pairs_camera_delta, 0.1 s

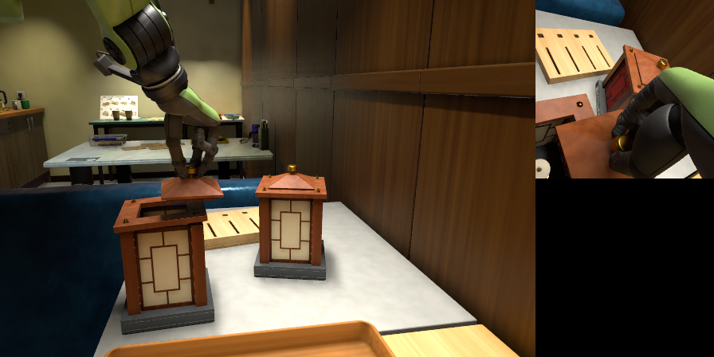R -128 -16 624, -3 97 24, 57 -18 80, 13, tips 14 31 124, 23 59 125, 5 59 125, -10 43 55. Base. Camera 402, 0 -97 -25

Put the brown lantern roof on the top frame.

position x=-28 y=-5 z=+9 rotation rx=-2.6 ry=+2.2 rz=-1.7 grip=-13 thumb thumb_x=+2 thumb_y=+21 thumb_z=-7 index index_x=-2 index_y=-12 index_z=-5 middle middle_x=+0 middle_y=-9 middle_z=-4 ring ring_x=+0 ring_y=-1 ring_z=+1
